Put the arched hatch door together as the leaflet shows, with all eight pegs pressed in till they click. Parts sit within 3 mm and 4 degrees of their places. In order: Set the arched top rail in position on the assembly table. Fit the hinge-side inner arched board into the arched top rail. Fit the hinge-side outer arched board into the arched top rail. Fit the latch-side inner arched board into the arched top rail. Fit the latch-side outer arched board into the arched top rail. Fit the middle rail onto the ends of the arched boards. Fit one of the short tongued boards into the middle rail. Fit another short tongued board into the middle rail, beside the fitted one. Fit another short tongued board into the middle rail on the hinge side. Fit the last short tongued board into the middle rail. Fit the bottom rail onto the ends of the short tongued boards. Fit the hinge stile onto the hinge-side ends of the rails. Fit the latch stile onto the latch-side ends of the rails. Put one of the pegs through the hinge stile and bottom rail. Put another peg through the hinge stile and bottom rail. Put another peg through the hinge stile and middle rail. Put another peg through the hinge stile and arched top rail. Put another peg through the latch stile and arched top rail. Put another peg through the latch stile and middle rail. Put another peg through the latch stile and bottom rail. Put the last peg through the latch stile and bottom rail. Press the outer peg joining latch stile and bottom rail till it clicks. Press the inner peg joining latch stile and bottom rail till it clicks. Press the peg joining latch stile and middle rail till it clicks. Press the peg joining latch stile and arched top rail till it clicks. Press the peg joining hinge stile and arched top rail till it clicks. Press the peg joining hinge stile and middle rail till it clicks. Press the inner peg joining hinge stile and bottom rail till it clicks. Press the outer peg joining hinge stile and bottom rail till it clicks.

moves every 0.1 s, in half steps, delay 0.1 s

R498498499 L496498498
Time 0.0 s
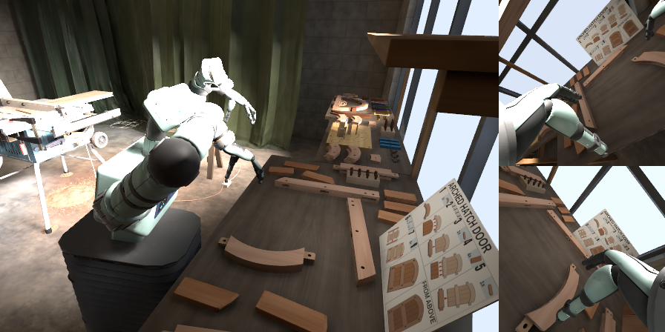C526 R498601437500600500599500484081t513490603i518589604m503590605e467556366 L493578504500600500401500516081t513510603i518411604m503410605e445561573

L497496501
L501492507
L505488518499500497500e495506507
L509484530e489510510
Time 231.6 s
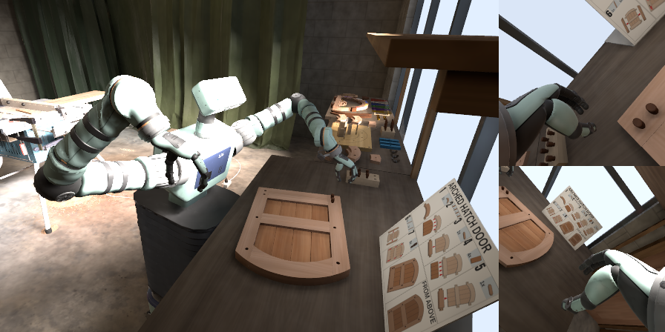C526 R469576382500600500596500471059t512503604i518575605m503575605e392581393 L603638507506600503404505527026t512480604i520442606m505441606e558578582

L589498600498452504500
L591500601499452502500
L591500601497452501500
L589502600497452501500e511506485
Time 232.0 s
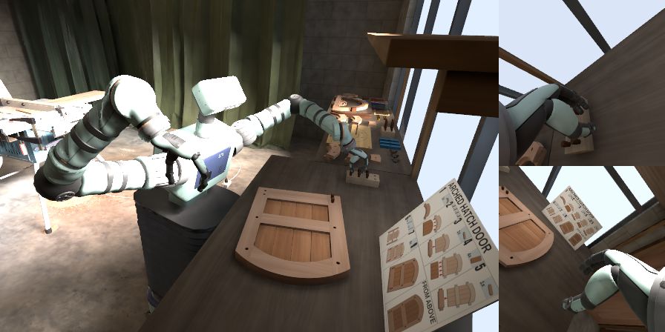C526 R469576382500600500596500471059t512503604i518575605m503575605e392581393 L623638528502600502400502491026t512480604i520442606m505441606e557580587

L586506594497454501500e516502472
L575510583498460499500
L550508557501472498500
L525506528501486498500
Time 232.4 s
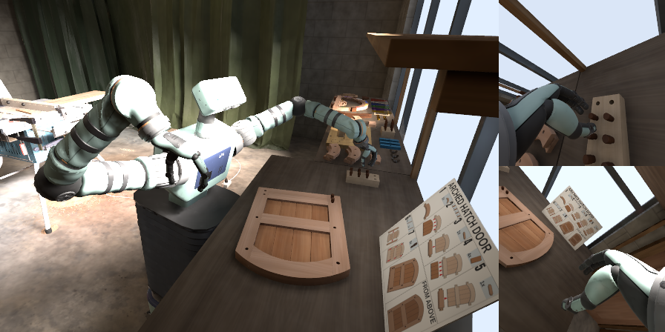C526 R469576382500600500596500471059t512503604i518575605m503575605e392581393 L642640548499600500409499459026t512480604i520442606m505441606e560582582

L508502512
L501498503501498498500
hold
hold
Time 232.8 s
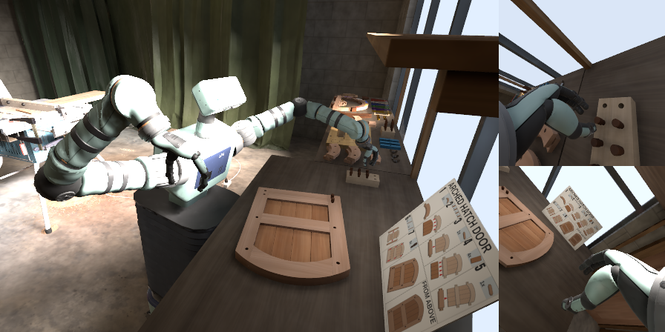C526 R469576382500600500596500471059t512503604i518575605m503575605e392581393 L643641549500600500410500456026t512480604i520442606m505441606e560583581

hold
hold
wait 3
L496510498
L494524498
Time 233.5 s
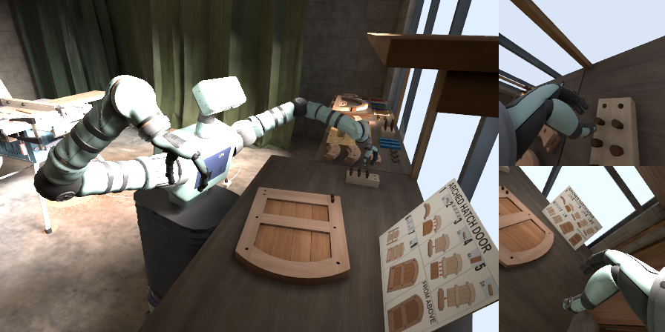C526 R469576382500600500596500471059t512503604i518575605m503575605e392581393 L643641549500600500410500456026t512480604i520442606m505441606e560583581

L496534500
L497538503
L497524501
L497508501t500497500i500504500m500503500
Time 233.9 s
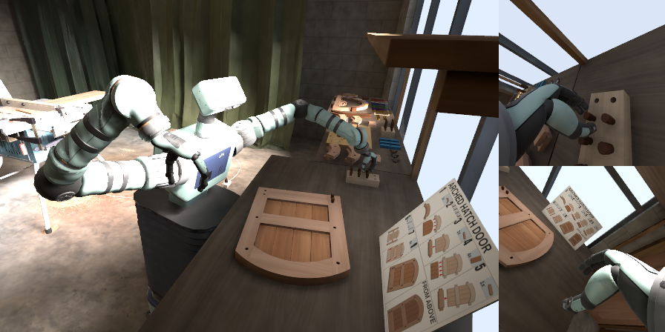C526 R469576382500600500596500471059t512503604i518575605m503575605e392581393 L642649549500600500410500456026t512480604i520442606m505441606e561585581

Lt500495500i500506500m500506500
Lt500495500i500506500
Lt500496500i500506500m500506500
Lt500496500i500506500m500506500
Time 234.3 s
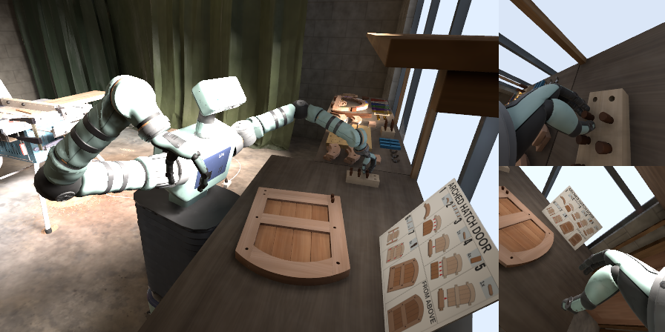C526 R469576382500600500596500471059t512503604i518575605m503575605e392581393 L642650549500600500410500456016t513476604i520447606m505446606e561585581

Lt500496500i500507500m500506500
Lt500496500i500507499m500506499
Lt500501500i500502499m500506499
Lt500498499i500503499m500501499
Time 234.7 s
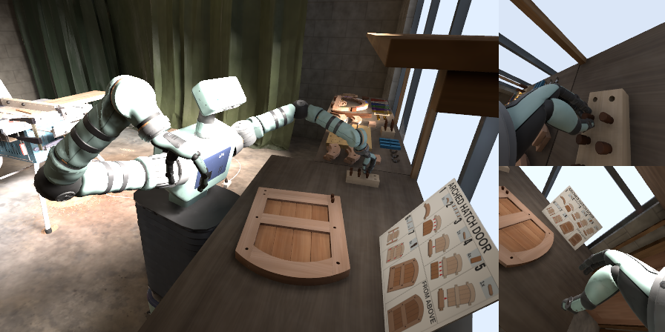C526 R469576382500600500596500471059t512503604i518575605m503575605e392581393 L642650549500600500410500456007t512473605i520453606m505453606e561585581

Lt501493498i499505499m500501499
Lt501489497i499506498m500501498
Lt501491498m500503499
hold
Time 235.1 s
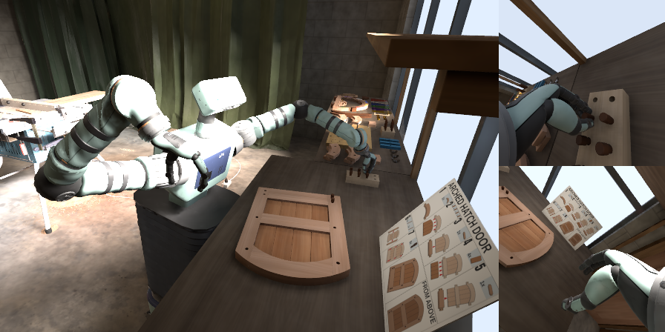C526 R469576382500600500596500471059t512503604i518575605m503575605e392581393 L642650549500600500410500456006t512472604i521454606m505453605e561585581

hold
L497486501
L497474501
L498458499
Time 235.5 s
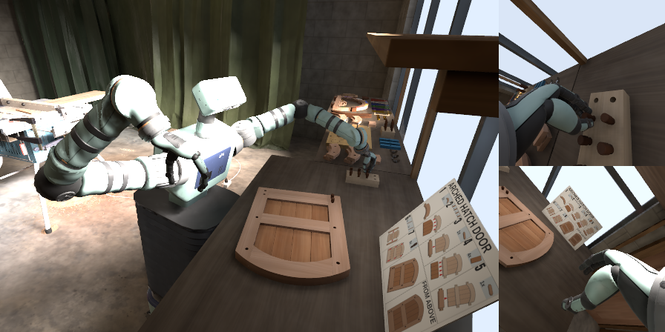C526 R469576382500600500596500471059t512503604i518575605m503575605e392581393 L642648549500600500410500456006t512472604i521454606m505454605e561585581

L496446498500502500500
L491450490500506500500
L481460474500514500500
L460474441500530500500
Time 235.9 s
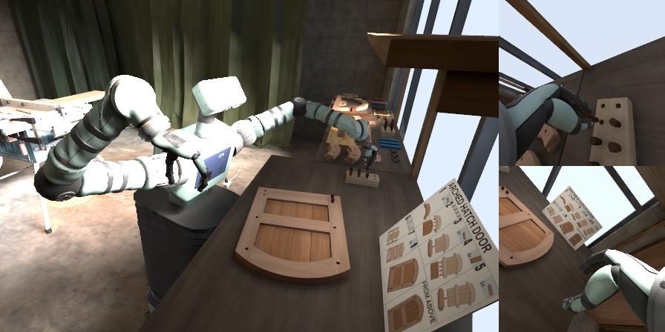C526 R469576382500600500596500471059t512503604i518575605m503575605e392581393 L641637546500600500408500462006t512472604i521454606m505454605e559582583

L443484412500546500500
L432490396500556500500t502491497m500503498e496488500
L426496389499558502500t502490497i498506498m500504498e500488491
L425498387499560502500t503489497i498507498e505492483
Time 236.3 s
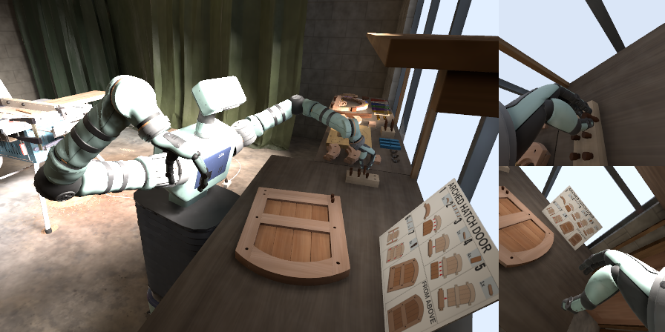C526 R469576382500600500596500471059t512503604i518575605m503575605e392581393 L627636524500600501400500499005t512472604i521454606m505454605e558579584

L425498387499560502500
L425496387499560502500i498508497
L425498387499560502500
L425498387497560501500
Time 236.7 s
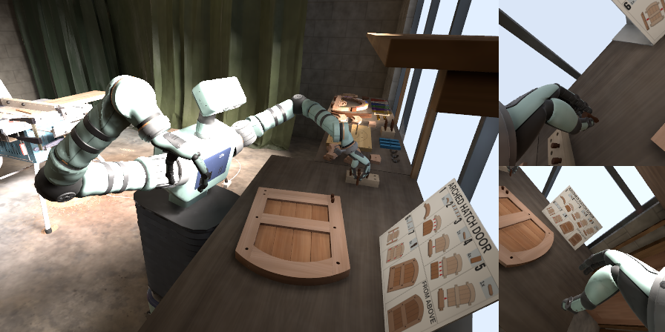C526 R469576382500600500596500471059t512503604i518575605m503575605e393581393 L613636503500600501407500538005t513471604i521454606m505454605e559579580

L427498387497560501500
L427498387499560502500e519494436
L425498387499560502500
L425500387497558501500
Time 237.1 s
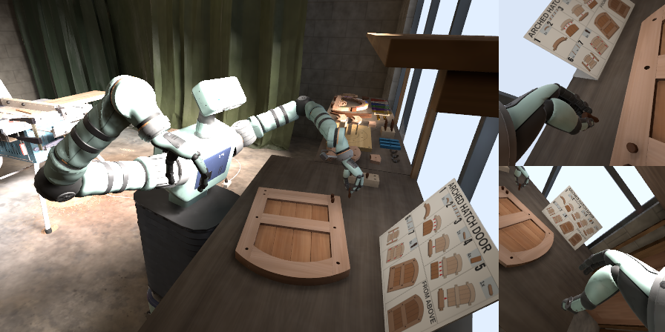C526 R469576382500600500596500471059t512503604i518575605m503575605e392581393 L597635478500600501433499575005t513472604i521454606m505454605e563578569

L426506389497558501500
L432514396497556501500
L438522407497550501500
L457520438497534501500
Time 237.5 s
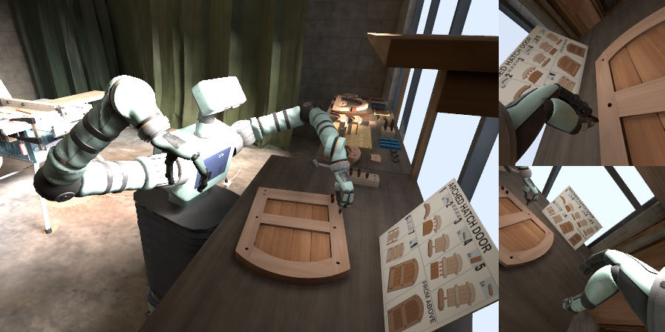C526 R469576382500600500596500471059t512503604i518575605m503575605e392581393 L581638454500600501470499595005t513472604i521454606m505454605e567581552

L478512471498516499500
L491504492498506499500
hold
hold
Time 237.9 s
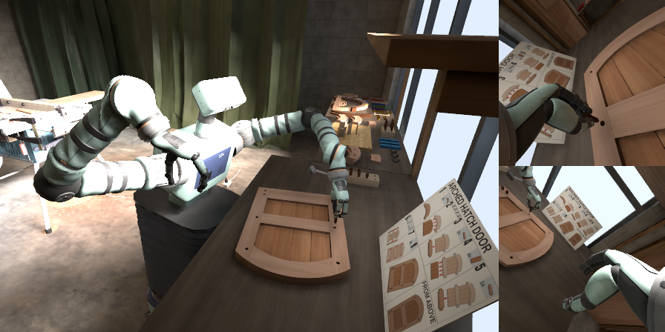C526 R469576382500600500596500471059t512503604i518575605m503575605e392581393 L577640448500600500482500598005t513472604i521454606m505454605e568585544

hold
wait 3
L500496504
hold
hold
